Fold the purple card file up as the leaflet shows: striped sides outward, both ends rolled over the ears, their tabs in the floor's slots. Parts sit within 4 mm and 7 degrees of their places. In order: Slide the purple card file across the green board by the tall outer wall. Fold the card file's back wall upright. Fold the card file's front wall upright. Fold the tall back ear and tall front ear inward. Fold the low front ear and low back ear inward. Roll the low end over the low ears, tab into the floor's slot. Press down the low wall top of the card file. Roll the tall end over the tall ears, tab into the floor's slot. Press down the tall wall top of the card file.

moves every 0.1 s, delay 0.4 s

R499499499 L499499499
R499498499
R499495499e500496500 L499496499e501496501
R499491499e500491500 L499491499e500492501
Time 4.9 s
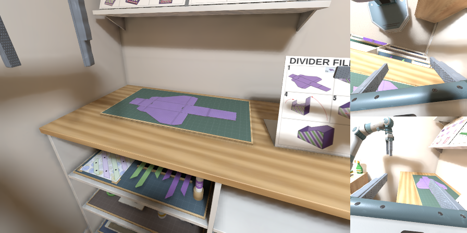C528 R580518323409507541541506591128e666581251 L444514330500600500400500493128e393471266 E497528

R499485499e500486500 L499486498e500486501
R499481498e500482500 L499481498e500482501
R499476498e500477500 L499476498e500478501
R499471498e501472500 L499471499e501474501
R499466499e501466500 L499467499e502472502
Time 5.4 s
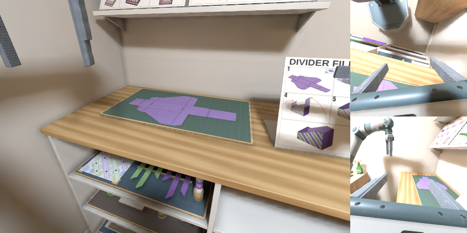C528 R580518323409507541541506591128e666581251 L444514330500600500400500493128e393471266 E497528

R499465499e501465500 L499466499e502471502
R499467499e501468500 L499468499e501471501
R499469499e500469500 L499469499e501471501
R499470499e500471500 L499470499e501471501
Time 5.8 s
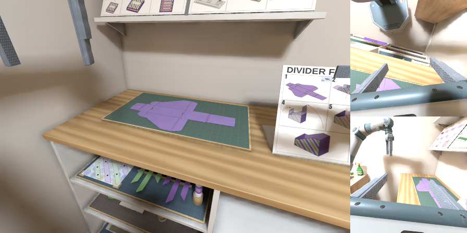C528 R580517323409507541541506591128e666582251 L444513330500600500400500493128e393472266 E497528

R499470499e500471500 L499470499e501471501
R499470499e500470500 L499470499e501471501
R499471498e500472500 L498472499e500472501
R499470498e500471500 L498471499e500472501
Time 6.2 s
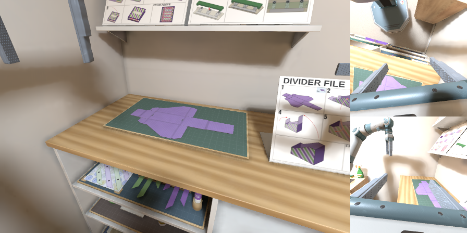C528 R580516323409507541541506591128e666580251 L444512330500600500400500493128e393471266 E497528

R498471498e500472500 L498472498e500472501
R498470499e500470500 L499470498e501472501
R498471499e500471500 L499471498e501472501
R499471499e500472500 L499472499e501473502
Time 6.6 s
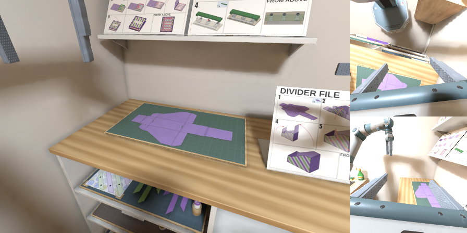C528 R580516323409507541541506591128e666580251 L444512330500600500400500493128e393471266 E497528

R499472499e500473500 L499473499e500473502
R499471498e500472500 L499472499e500472502
R499471498e500472500 L499471499e500471501
R499470498e500471500 L499470499e501471501
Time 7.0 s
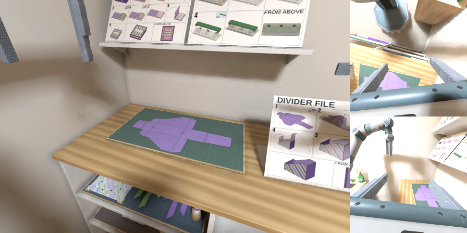C528 R580516323409507541541506591128e666580251 L444512330500600500400500493128e393471266 E497528

R499471499e500472500 L499471498e500472501
R499470499e500471500 L499471498e501472501
R499470499e500470500 L499471498e501472501
R499471498e500472500 L498472499e500472501
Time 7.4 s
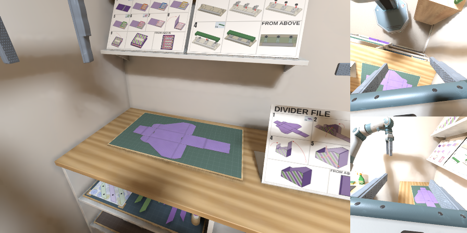C528 R580516323409507541541506591128e666580251 L444512330500600500400500493128e393471266 E497528

R499470498e500471500 L498471499e501472502
R499471498e500472500 L499471499e500472502
R498470499e500471500 L499471499e501472502
R498471499e500471500 L499471498e501472501
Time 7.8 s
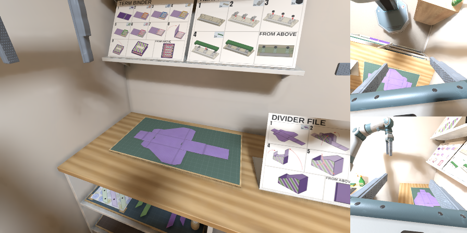C528 R580516323409507541541506591128e666580251 L444512329500600500400500493128e393471266 E497528

R498471499e500472500 L499472498e501473501
R499473498e500473500 L499473498e500473501
R499472498e500472500 L499472499e500473502
R499472498e500473500 L498472499e500472502
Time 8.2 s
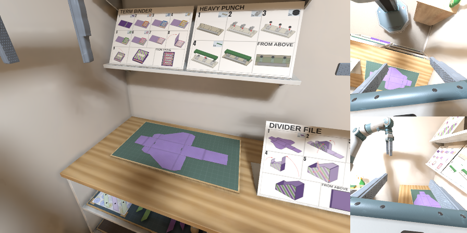C528 R580516323409507541541506591128e666580251 L444512330500600500400500493128e393471266 E497528

R499473499e499474500 L498474499e499472501
R499477499e499478500 L498478498e498474501
R499482499e499483500 L499483498e499479501
R498488498 L499488498e500486501
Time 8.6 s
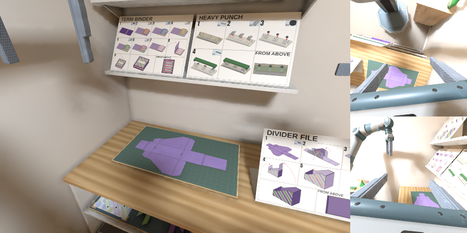C528 R580516323409507541541506591128e666581251 L444512330500600500400500493128e393471266 E497528

hold
hold
hold
hold
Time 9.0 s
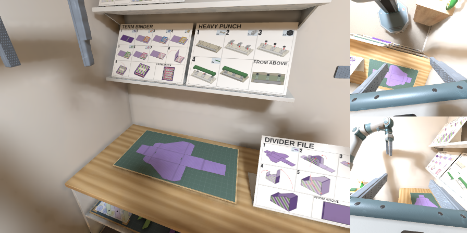C528 R580518323409507541541506591128e666582251 L444514330500600500400500493128e393471266 E497528

E503503
E517519
E538542
E553560
E552558
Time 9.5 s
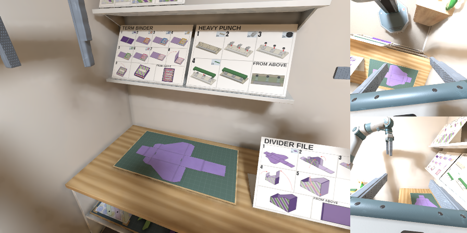C528 R580518323409507541541506591128e666581251 L444514330500600500400500493128e393470266 E497528

hold
hold
hold
hold
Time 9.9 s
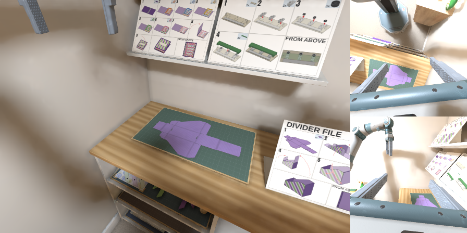C537 R593514312416507554554506584128e667578229 L459510339500600500400500508128e399467283 E505537

hold
hold
hold
R499499499
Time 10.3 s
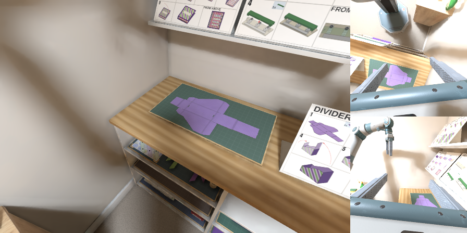C543 R600512305421507561561506579128e667576216 L469508343500600500401500517128e405465293 E510543

R499500500
R500503503
R501508506499501500500e499504503
R502513510497501500500e499507506
R503518514496502500500e498510508
R503523518496502500500e497512510
R503528523495503499500e497515512
R502534526494503499500e496518514
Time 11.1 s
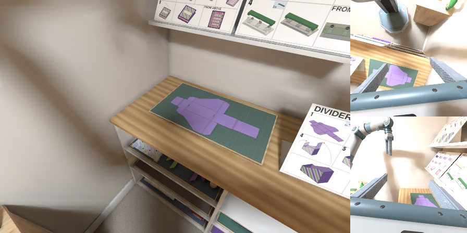C543 R601513306421507561562506579128e667576216 L469508343500600500401500517128e405465293 E510543

R501539529493503499500e495519517
R498544532492502499500e494521519
R495549535492502498500e492522523
R491553537491502497500e491523526
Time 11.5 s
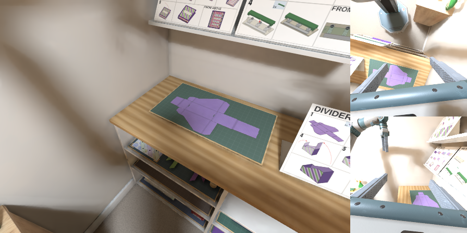C543 R602520312422510562563510577128e666580218 L469508343500600500401500517128e405465293 E510543

R487557539490501496500e490524529
R482560539490501495500e489524531
R476562540490500494500e487523535
R470564540490499493500e485523538
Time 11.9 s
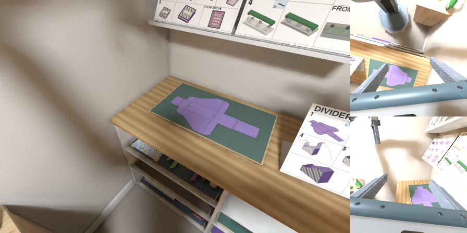C543 R602534322424516563565515574128e664587224 L469508343500600500401500517128e405465293 E510543

R464565539490498492500e483522542
R459566538490498490500e482519544
R454566536490497489500e481517546
R450565533491496487500e479514548
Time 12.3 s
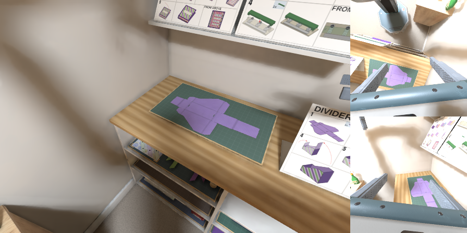C543 R597553335425526561566520572128e660595234 L469508343500600500401500517128e405465293 E510543

R446563530492495486500e477512550
R443560527493495484500e475509551
R441557524494495483500e474506552
R441555521496494482500e472503552
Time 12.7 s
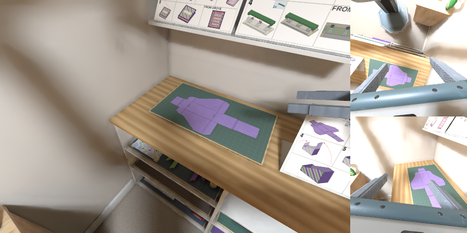C543 R585574347427539556566522572128e655601247 L469508343500600500401500517128e405465292 E510543

R442551518497493481500e472500551
R444548515499493480500e471497550
R447544513500493479500e471494549
R451540511502494479500e471492546
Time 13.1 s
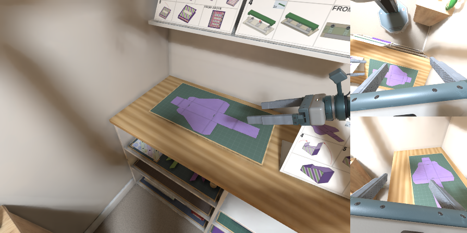C543 R568594357431555548565518574128e647605263 L469508343500600500401500517128e405465292 E510543

R455536509503494479500e471490544
R459532508504494480500e472488541
R463529506505493480500e472487538
R467525506506493481500e473486535
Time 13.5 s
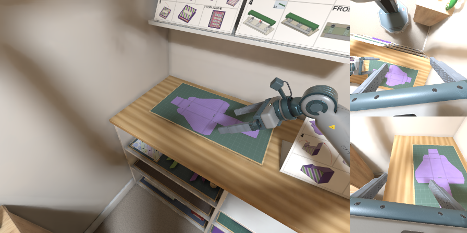C543 R550611362441570541562506578128e638604278 L469508343500600500401500517128e405465292 E510543

R471521505507494482500e475485532
R475518505507495483500e477485529
R479514504507495484500e479486526
R482512504507495486500e480486523
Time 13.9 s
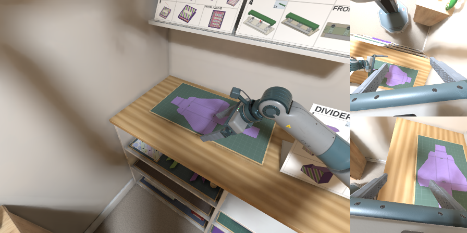C543 R536622365456580541556489582128e629601291 L469508343500600500401500517128e405465292 E510543

R485509504507496488500e482487520
R488508503506497489500e485489516
R491505503505497491500e487490514
R493504502504497493500e491492510
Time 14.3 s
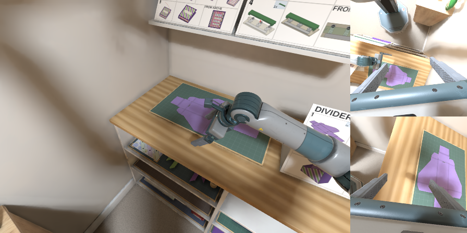C543 R528629367469584545547473584128e622596301 L469508343500600500401500517128e405465292 E510543

R495502502504498495500e492494508
hold
hold
R500499499500500499500
